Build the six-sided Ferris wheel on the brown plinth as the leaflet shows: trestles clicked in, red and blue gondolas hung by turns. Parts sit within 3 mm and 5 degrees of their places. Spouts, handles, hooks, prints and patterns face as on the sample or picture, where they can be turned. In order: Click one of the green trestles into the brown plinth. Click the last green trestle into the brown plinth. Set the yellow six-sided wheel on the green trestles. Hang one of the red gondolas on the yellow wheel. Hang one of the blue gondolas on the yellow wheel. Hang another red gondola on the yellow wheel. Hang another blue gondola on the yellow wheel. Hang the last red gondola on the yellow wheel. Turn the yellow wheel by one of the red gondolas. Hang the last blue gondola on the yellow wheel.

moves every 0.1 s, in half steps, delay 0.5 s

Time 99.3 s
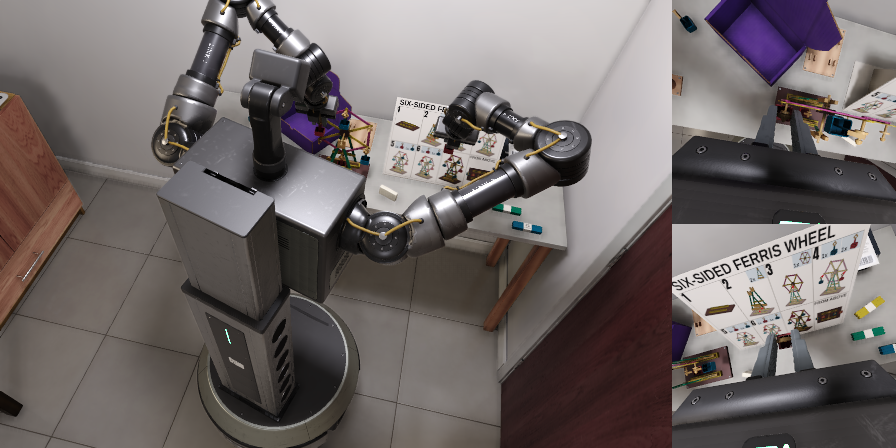C554 R593745503515583555597500474020e622672419 L502750520508593536598500480021e453653521

R384512513498496501500e403476583
R395516514498496501500e405486576
R408518514500496500500e416494564
R426518512e432500550
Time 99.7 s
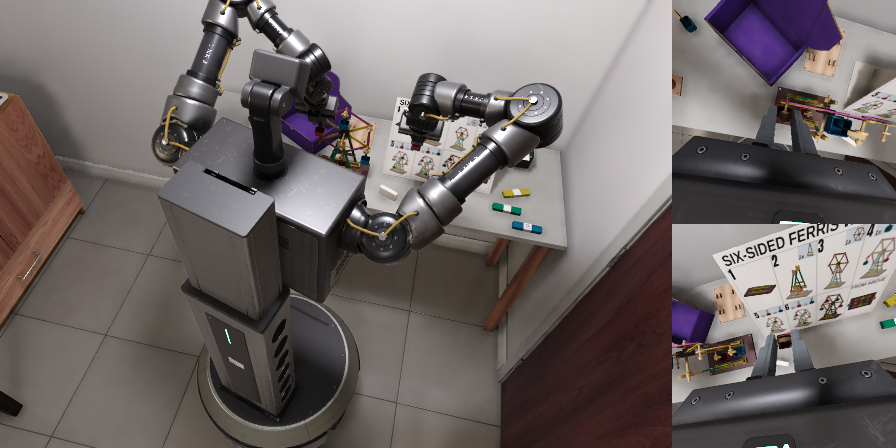C554 R569744504514583554597500476020e610664435 L502750520508593536598500480021e453653521

R446514510501498502500e451504535
R468508504501498502500
R484504501
hold
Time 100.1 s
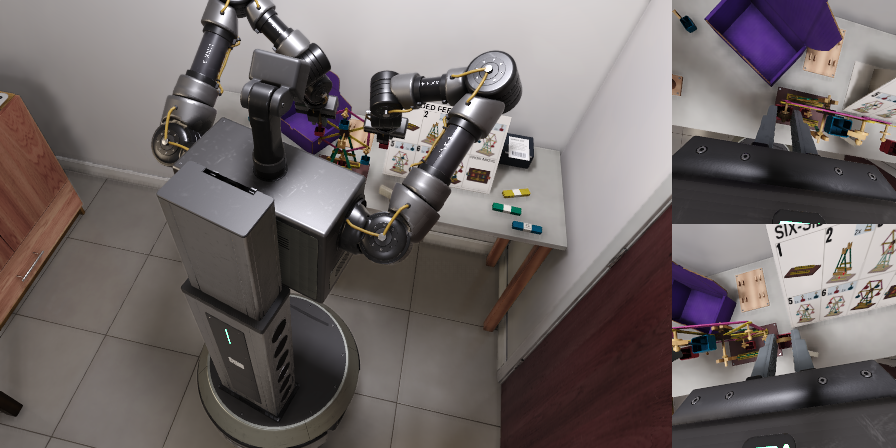C554 R547746506512583554598499478020e590658452 L502750520508593536598500480021e453653521

hold
hold
hold
hold
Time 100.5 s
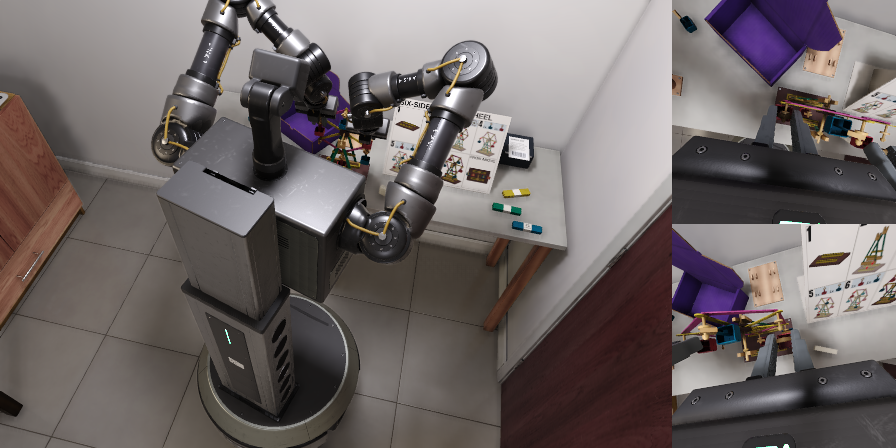C554 R537749508511583555598500480020e579658460 L502750520508593536598500480021e453653521

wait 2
R501500502
R501500504
R503500508
R502498512
R505498515
R504500518
R505502515
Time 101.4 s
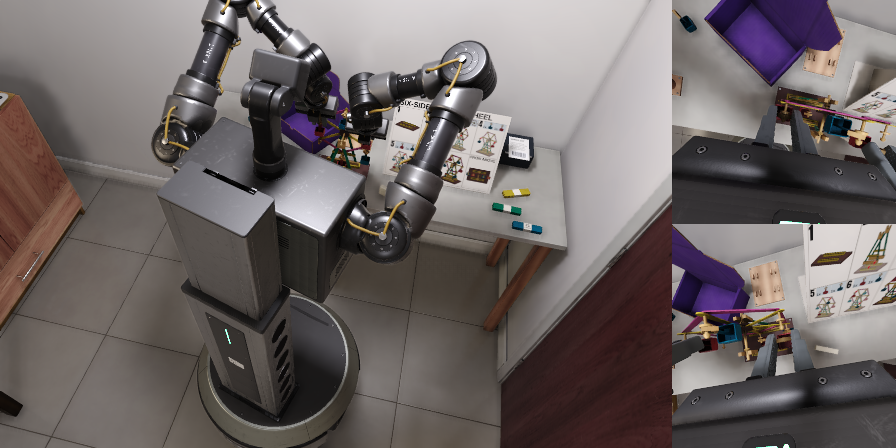C554 R537749508511583555598500480020e579658460 L502750520508593536598500480021e453653521

R502502512
R503502508
R499504504
R499504503
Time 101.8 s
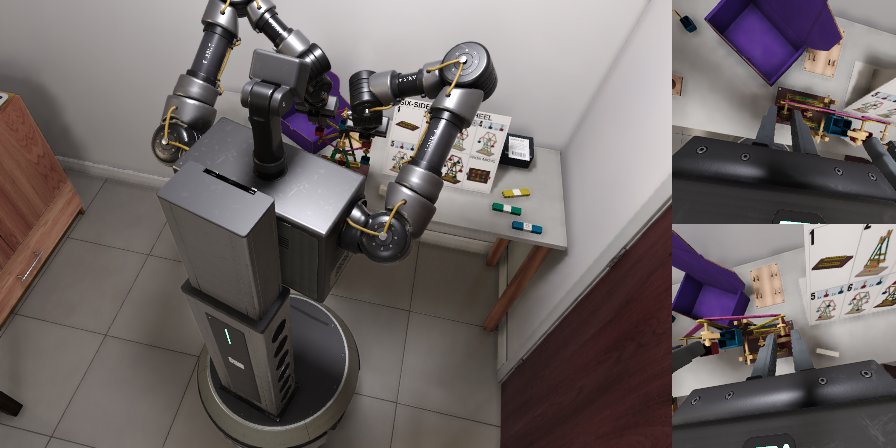C554 R538749510511583555598500480020e580659460 L502750520508593536598500480021e453653521

hold
R498504501
hold
hold
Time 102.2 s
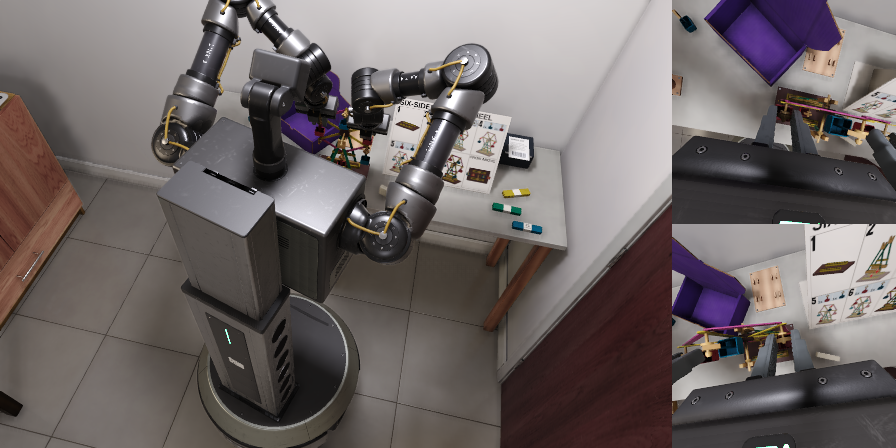C554 R538749513511583555598500480020e580660461 L502750520508593536598500480021e453653521

R498504501500500500510
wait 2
R501500502
R502496499
R501494496
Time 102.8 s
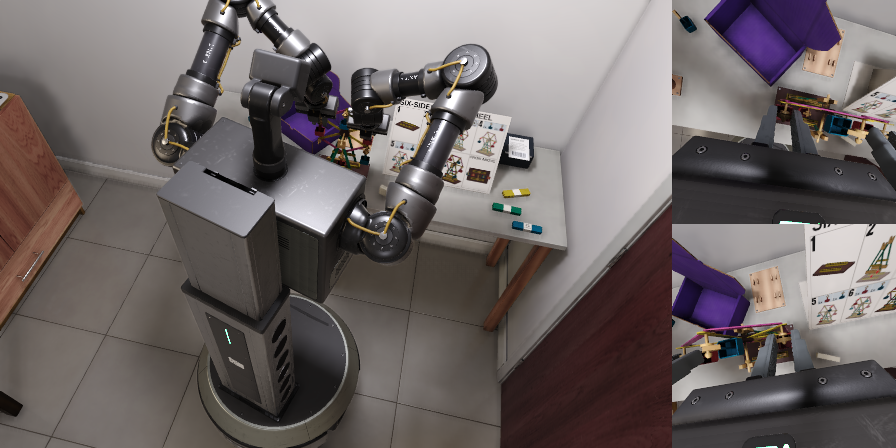C554 R538749513511583555598500480020e580661461 L503750520508593537598500480021e453653521

R499486490
R497476484
R499462477
R503452472
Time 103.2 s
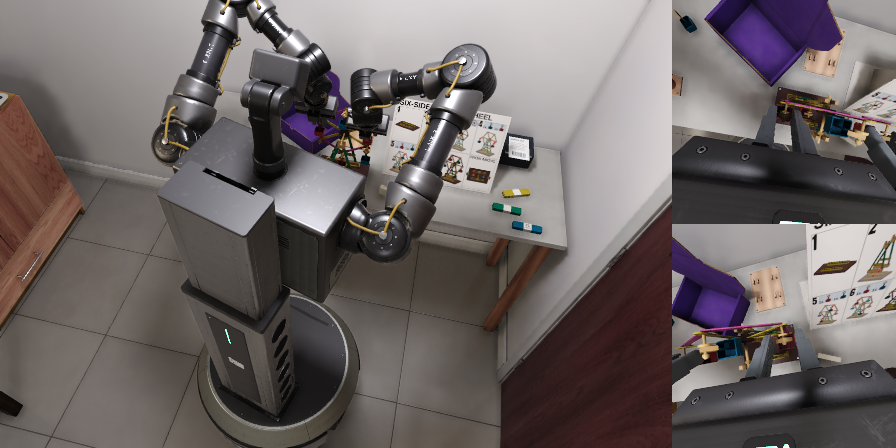C554 R538750513511583555598500480030e580661461 L502750520508593536598500480021e453653521

R515444470
R532436470
R547430470e548460423 L502498499
R559424470e556462409
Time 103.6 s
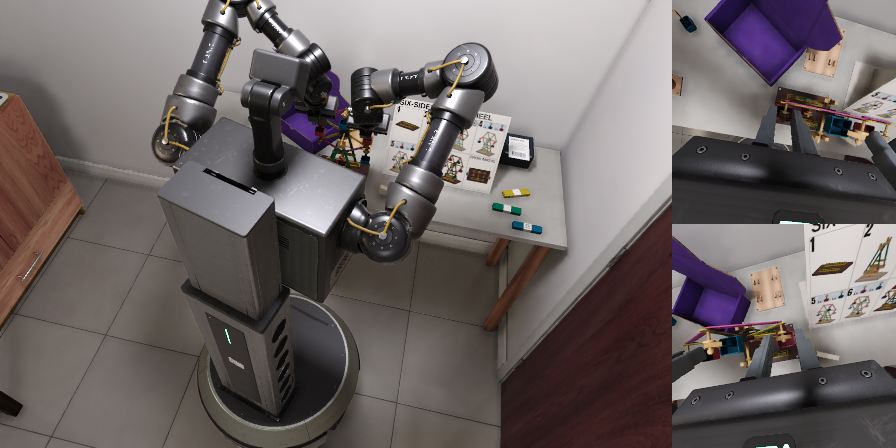C554 R538747512511583555598500480030e580659460 L502750520508593536598500480021e453653521

R563420468 L506492498
R564416466 L511484496
R562418464 L520476496
R561418463 L526470496
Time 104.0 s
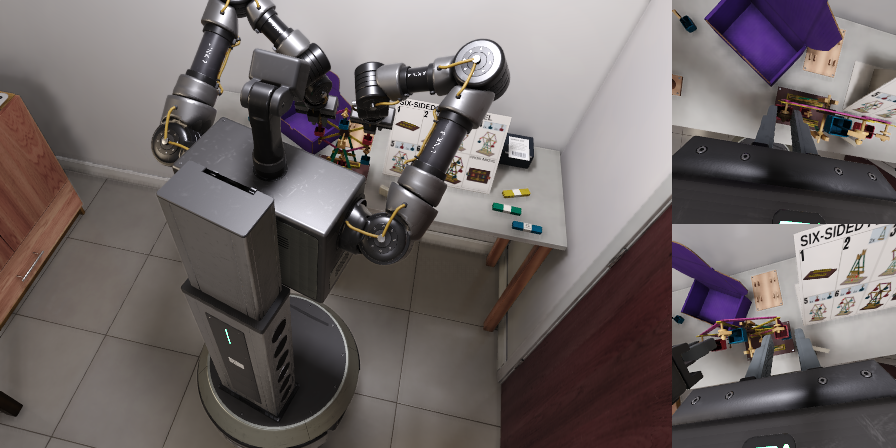C554 R541737506511583555598500480030e584651451 L502750520508593536598500480021e453653521

R556420460 L532470494
R551422456e525488411 L537474492
R542426456498500501539e516488416 L539478491
R533434459 L542482492
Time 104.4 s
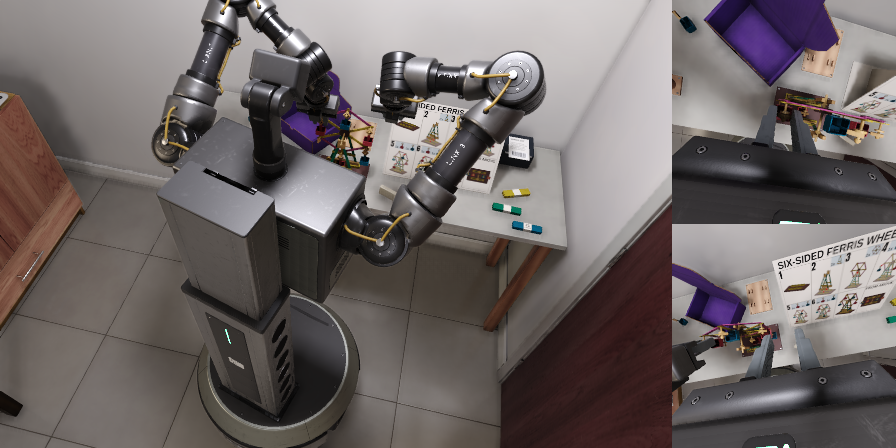C554 R553721500511583555598500480030e595645433 L503749520508593536598500480021e453652520

R524446465 L544488492
R516458473e498488456 L544492492e535496478
R509472482e492486465 L544498492
R503484491e488486477 L544502492
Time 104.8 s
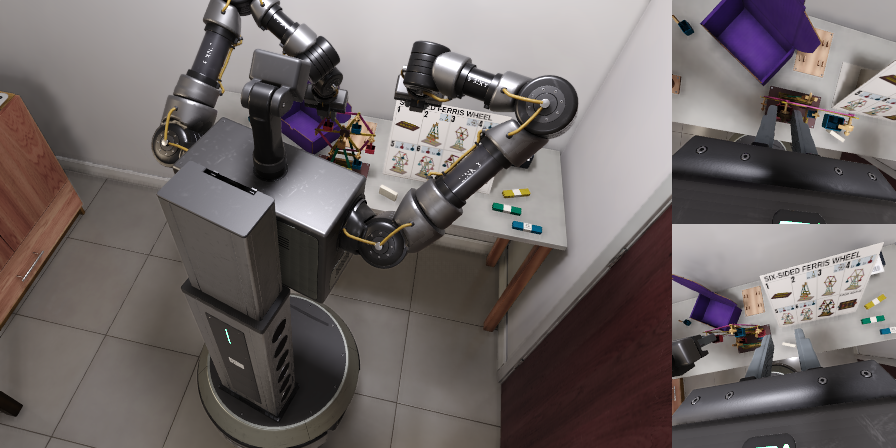C554 R564705492511583555598500480030e603643414 L509743519508593536598500480021e456649517

Re491490486 L544508492
L542512492
L542518492
R500500500 L540522493
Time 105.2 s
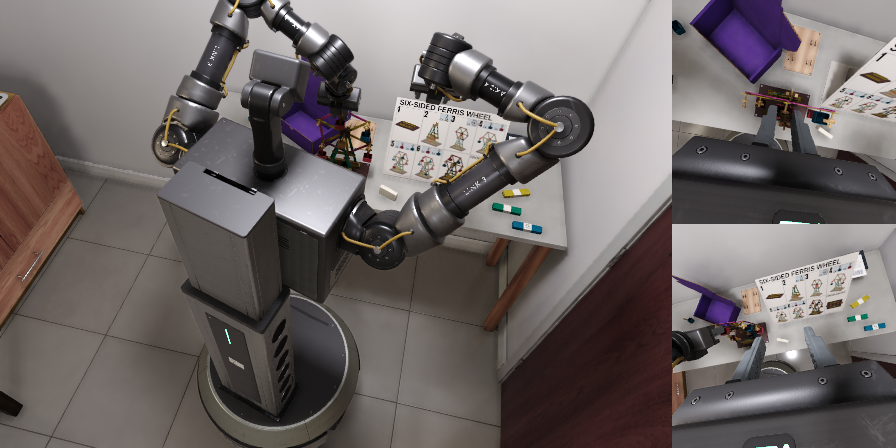C554 R570693484510583555598501480062e605641402 L518740517508593536598500480021e462648512

L536528494
L534530493
L528530495
L522528497
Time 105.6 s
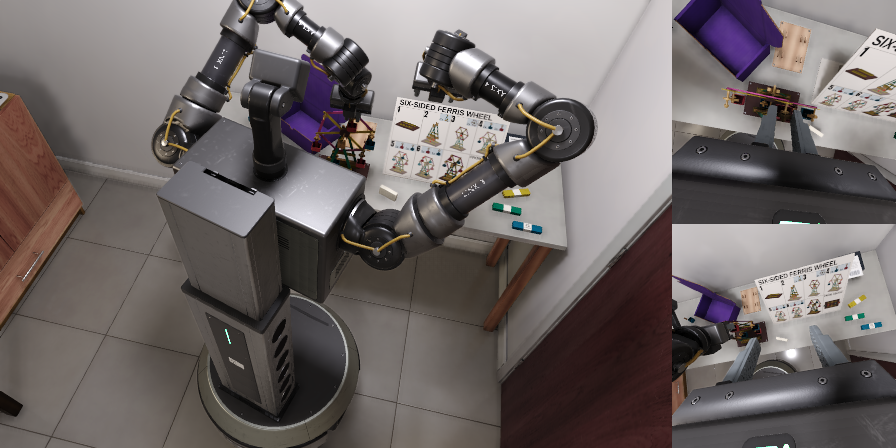C554 R570691483511583555598501480069e603639398 L527741515508593536598500480021e469650509

L516522497
L508514499
hold
L500502500
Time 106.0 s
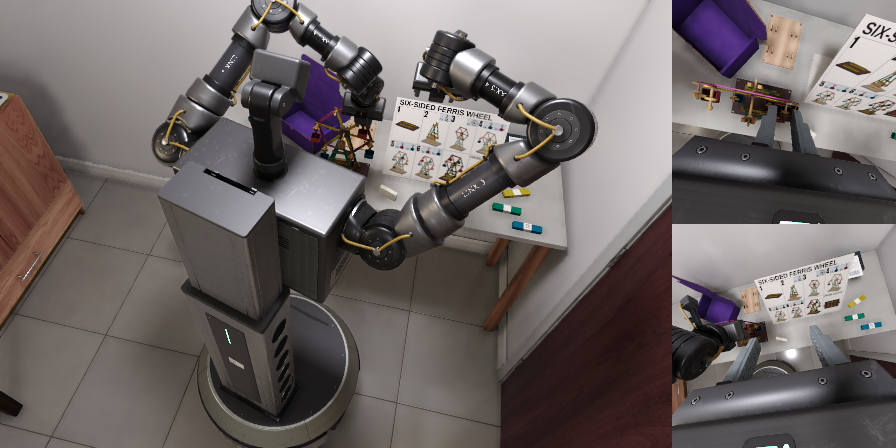C554 R570691483511583555598501480069e603639398 L534745514508593536598500480021e477654507

hold
hold
hold
L500500500
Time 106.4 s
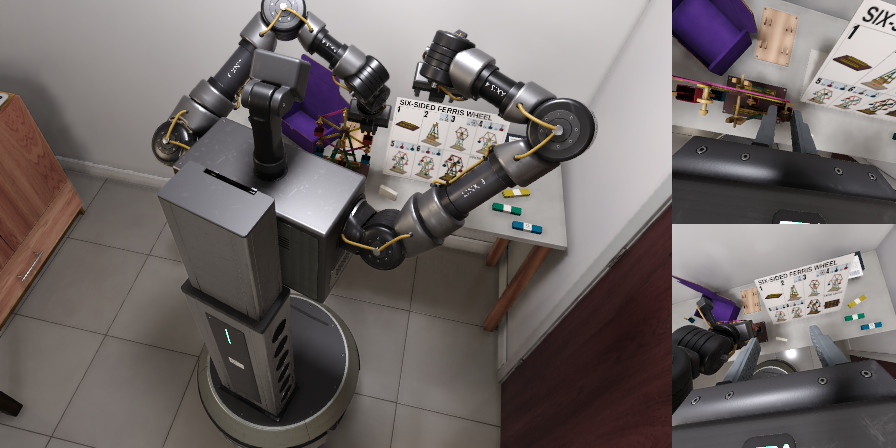C554 R570691483511583555598501480069e603639398 L538750513508593536598500480021e481658506

hold
L500500500500500500510
hold
hold
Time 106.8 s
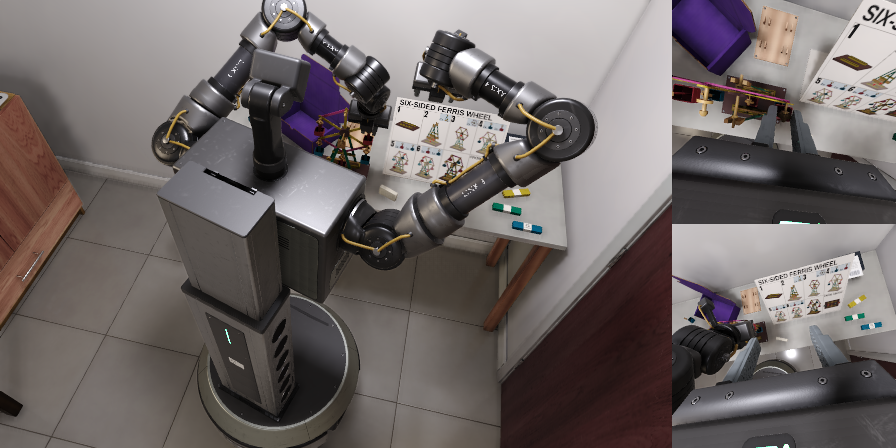C554 R570691483511583555598501480069e603639398 L538750513508593536598500480021e481658506

hold
L499498498
L499494498
L498484494
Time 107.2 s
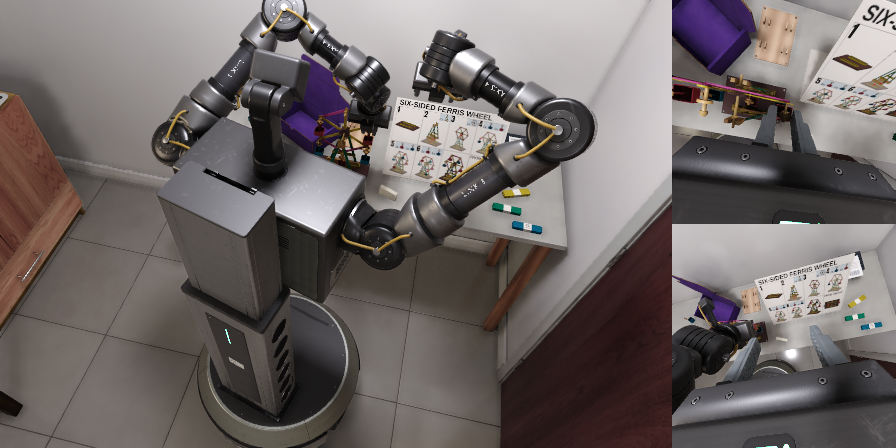C554 R570691483511583555598501480069e603639398 L538750513508593536598500480021e481658506

L497472491
L494458489500504500503
L491448492500508500500
L486444509500516500500
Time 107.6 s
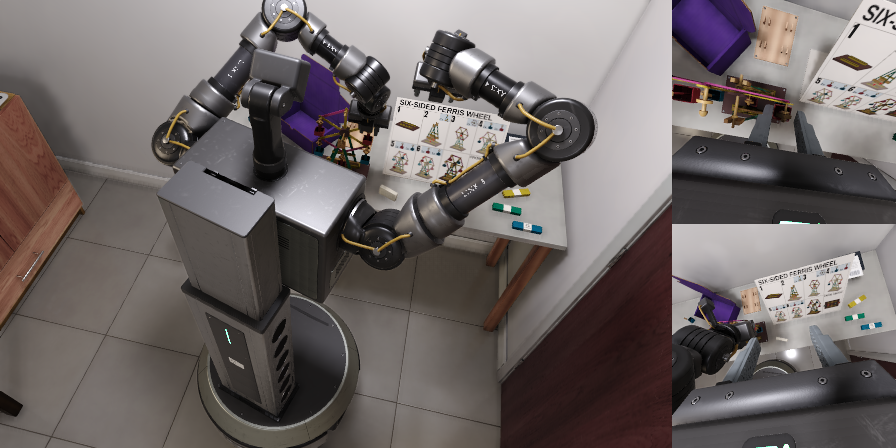C554 R570691483511583555598501480069e603639398 L538750513508593536598500480031e481658506

L477444531500524500500e439462514
L462450555500530500500e419466529
L448460570500532500500
L436478574500532500500
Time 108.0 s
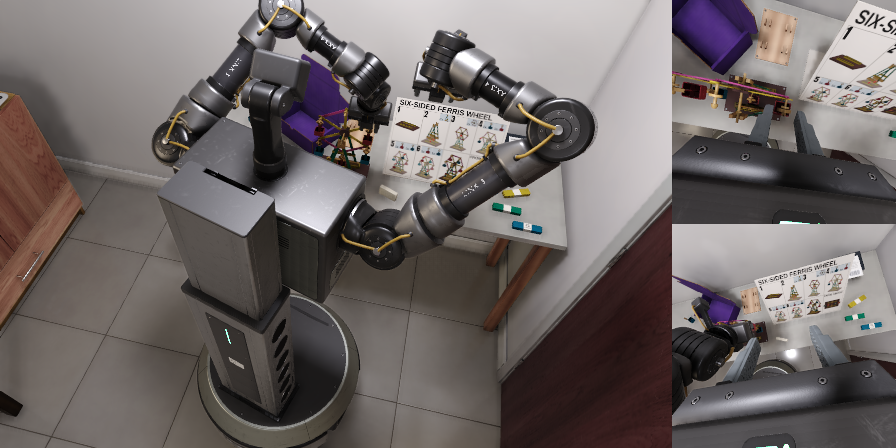C554 R570691483511583555598501480069e603639398 L538745512508593536598500479031e480655505

L428496575500528500500
L420512569500524500500
L412524565500520500500e397518551
L410536560500518500500e400524546
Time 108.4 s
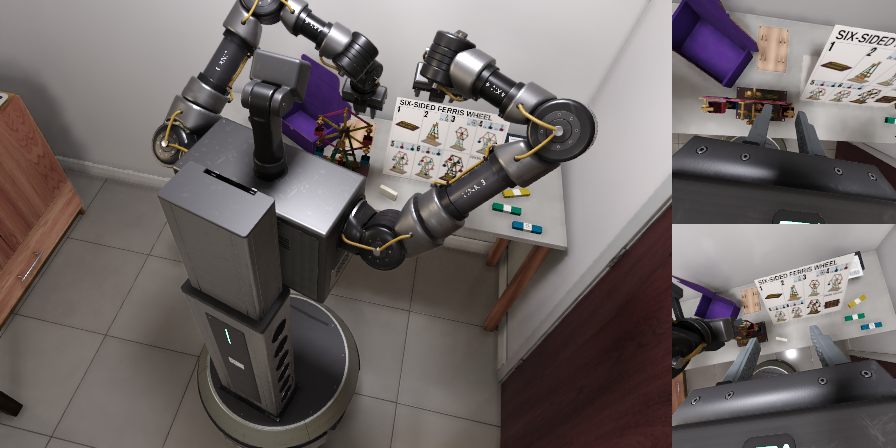C554 R570691483511583555598501480069e603639398 L533734517513593535593500464034e468648507

L408544558500516500500
L406550555500516500500
L406550553500514500500
L405554549500514500500
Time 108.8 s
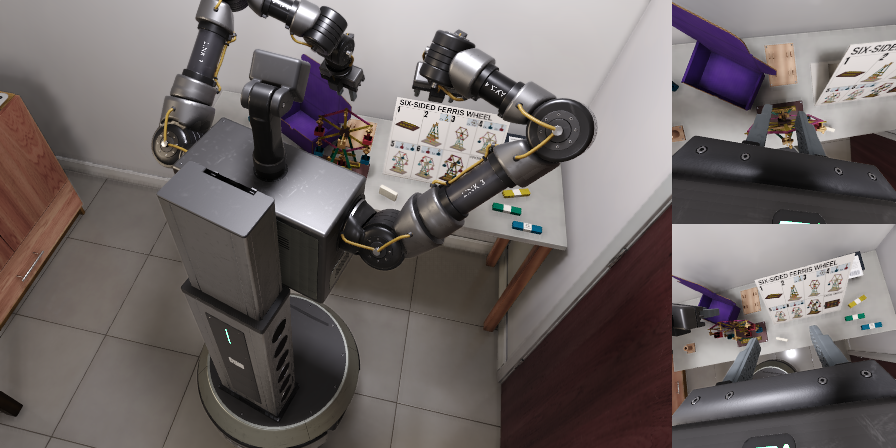C554 R570691483511583555598501480069e603639398 L519732532520593532584500446034e448648519

L406554546501514502500e399550519
L405556544501512502500e403552512
L405558544500512500500e398564509
L405558543500512500500e393580508
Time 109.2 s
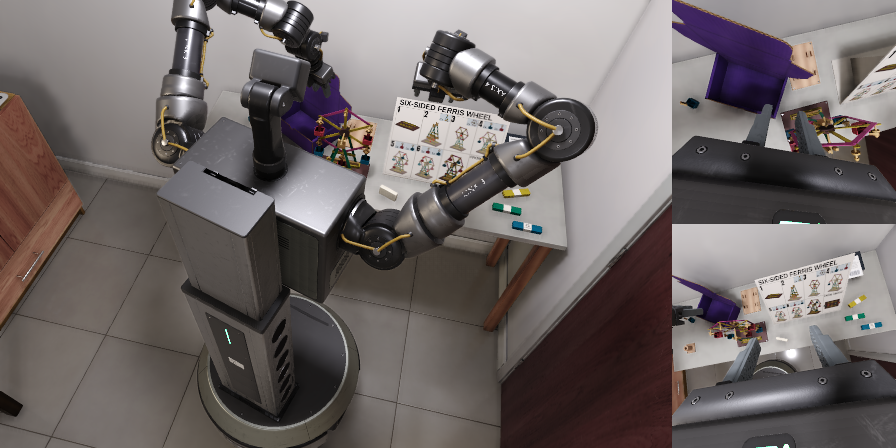C554 R570691483511583555598501480069e603639398 L501740543524593529577500437034e427654528

L406558542500512500500e401576500
L408558541500512500500e408576491
L408558539500512500500e412576483
L412556538500512500500
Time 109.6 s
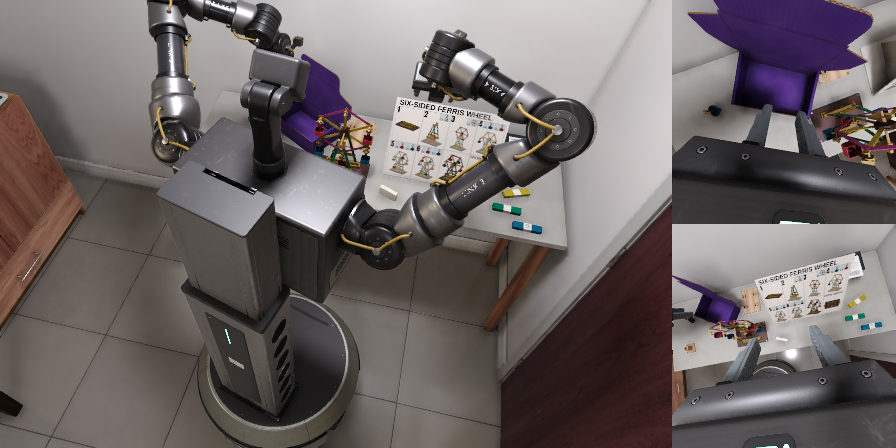C554 R570691483511583555598501480069e603639398 L482751553526593527571500430034e407665532

L415554535502514499500
L426550531502514499500
L439544527501514502500e458546482
L460536520501512502500
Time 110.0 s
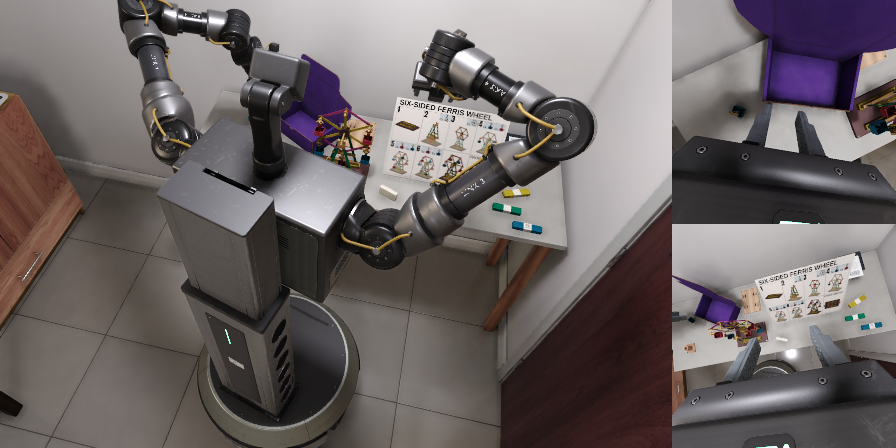C554 R570691483511583555598501480069e603639398 L464763561529593524565500424034e386680532

L479530513500510500500
L492522509
L499514504
hold
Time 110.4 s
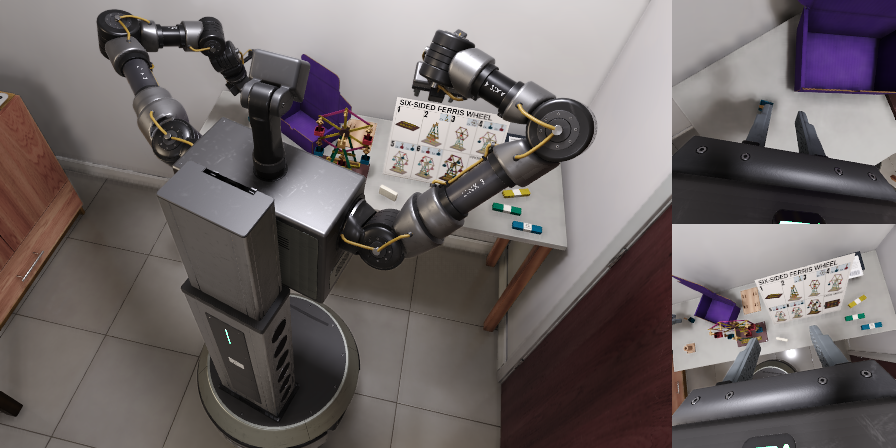C554 R570691483511583555598501480069e603639398 L447774568531593521557500418034e372692527

hold
hold
hold
L502500499
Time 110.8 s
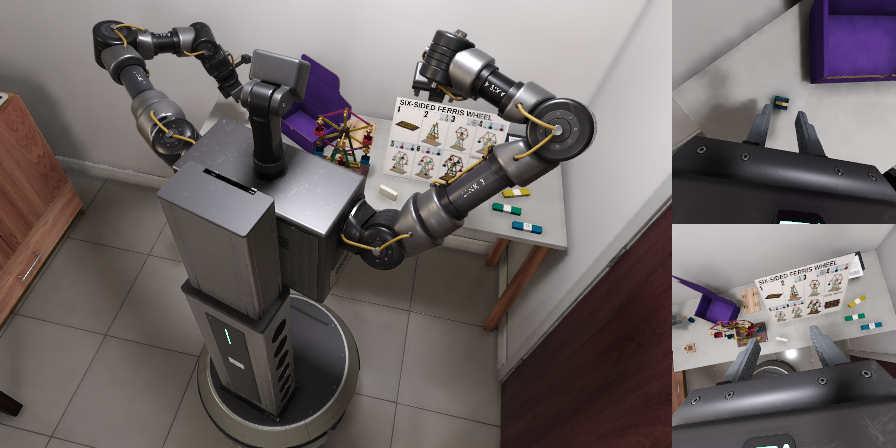C554 R570691483511583555598501480069e603639398 L441781571532593519552500414034e369698526

hold
hold
hold
L500500500
L501502502
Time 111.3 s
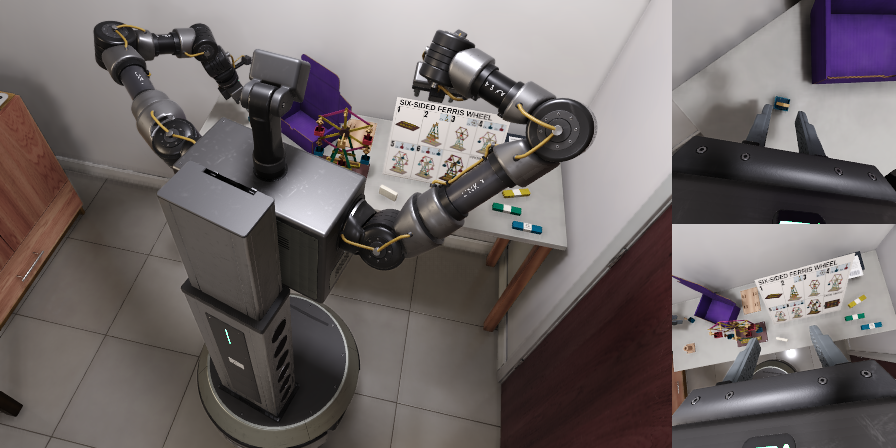C554 R570691483511583555598501480069e603639398 L441781572532593519552500414034e369698527

L504510505
L506516506
L511524507
L511526507
L508526506
L506520504
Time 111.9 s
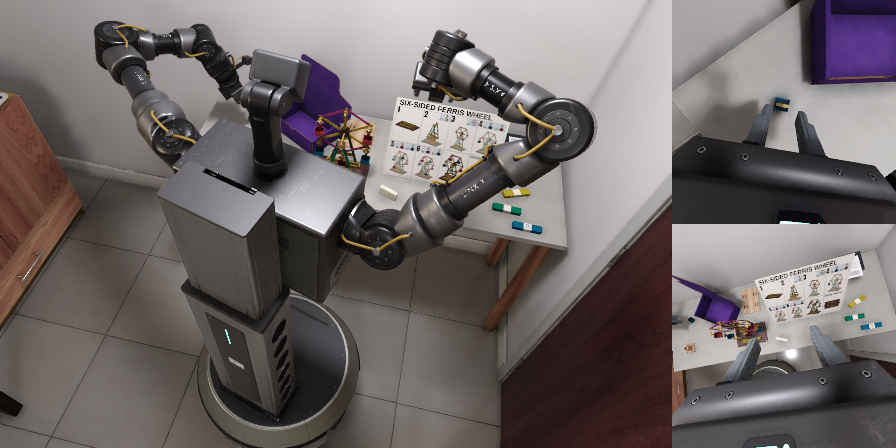C554 R570691483511583555598501480069e603639398 L442782572532593519552500414034e369698527

L503512503
L503504501
hold
L500500500501500502484
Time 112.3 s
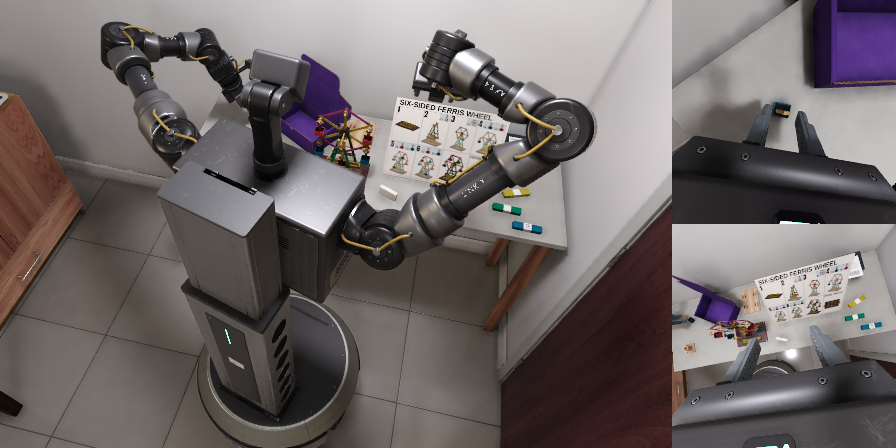C554 R570691483511583555598501480069e603639398 L443786573532593519552500414034e372700529

hold
L500500500500500500500
hold
hold
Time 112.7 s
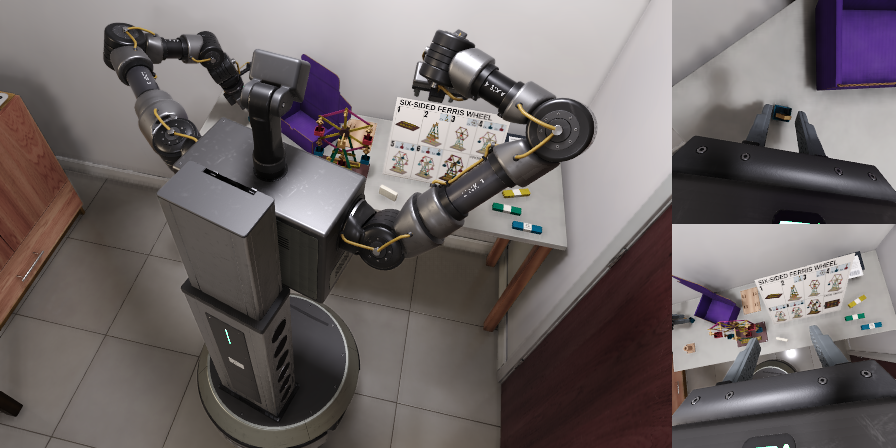C554 R570691483511583555598501480069e603639398 L444789574532593519552500414034e373701530

hold
L500496500
L500492500
L502480499
